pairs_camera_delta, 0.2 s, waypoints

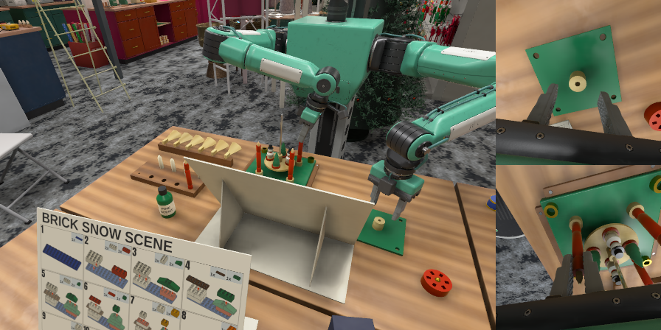R 186 -96 949, -21 72 66, -45 53 -72, 14. L 365 116 736, 2 82 58, 59 45 -67, 54. Base. Camera 606, -3 -82 -57

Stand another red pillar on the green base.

R: position x=-1 y=+15 z=+13 rotation rx=-0.6 ry=+0.6 rz=-0.4 grip=-14 | L: position x=+0 y=+0 z=+0 rotation rx=-0.3 ry=-0.1 rz=+0.2 | base forward=+0 left=+0 turn_left=+0.0
